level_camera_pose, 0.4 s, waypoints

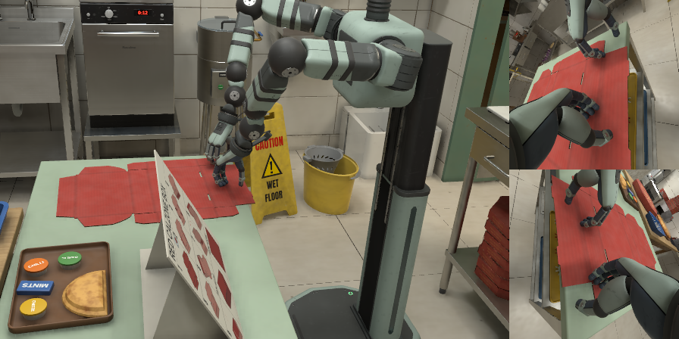R -61 794 1691, 11 98 15, -62 18 -76, 39, tips 12 13 104, 18 63 105, 4 66 105, -10 66 102. L -25 794 1534, 17 98 -9, 86 -19 -47, 39, tips 13 -13 104, 18 -65 105, 4 -65 105, -10 -67 102. Base. Camera 1674, 2 44 90, 100 -5 0
R485699673511598515438518424039t500500500i500500500m500500500r500500500 L494699634517598491586481453039t500500500i500500500m500500500r500500500 B500500500

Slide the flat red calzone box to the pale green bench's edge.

R495700689512598516439520424040i499501500m500501500r500501500 L504700648518598491586479453043t500501500i501494501m500499501r500499500
